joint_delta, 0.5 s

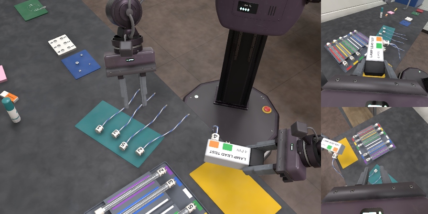R joints 129 43 -112 75 -72 21 -78, 650 -261 236, 45 20 -87, 41 -91 0, 31. L joints 108 19 -131 50 5 66 -84, 690 29 153, -1 -80 -59, -100 1 -1, 50. Torso joints 567. Camera 1137 -71 852, -61 -16 -78, -25 97 0

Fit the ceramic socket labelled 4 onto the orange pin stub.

R500500500501500499501500 L379476493408543520443490
